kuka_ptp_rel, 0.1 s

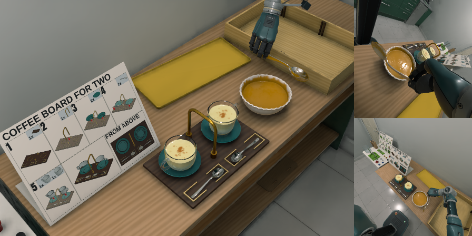R joints 77 54 -88 75 -56 77 78, 538 -233 151, 10 6 -99, -39 92 2, 0, tips 15 40 124, 21 53 125, 4 51 124, -12 46 120, -28 50 109. Torso joints 816. Base. Camera 3 883 1090, 44 -53 -72, -77 -63 -1

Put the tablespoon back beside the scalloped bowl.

PTP_REL {A1 0.34, A2 -0.81, A3 -1.21, A4 -1.82, A5 -1.52, A6 0.36, A7 2.92}
